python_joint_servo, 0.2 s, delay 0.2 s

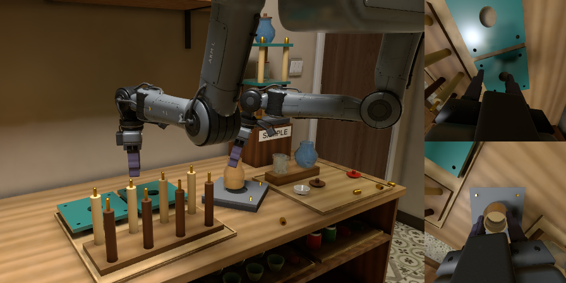R joints -2 -2 -25 95 -15 -80 -7, 408 -11 931, 18 18 -97, 73 -68 0, 47. L joints 9 2 3 86 18 -95 46, 480 300 938, 0 0 -100, 92 -39 0, 50. Torso joints 635. Base. Camera -447 624 1292, 81 -52 -27, -54 -84 1
right.servo_j([-0.038, -0.032, -0.442, 1.661, -0.269, -1.394, -0.114])
right.gripper.move(0.047)
left.servo_j([0.153, 0.032, 0.045, 1.500, 0.316, -1.659, 0.802])
left.gripper.move(0.050)
torso.move(0.635)
base.move(0.000, 0.000, 0.000)

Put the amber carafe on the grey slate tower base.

right.servo_j([-0.060, -0.012, -0.440, 1.657, -0.270, -1.361, -0.116])
right.gripper.move(0.037)
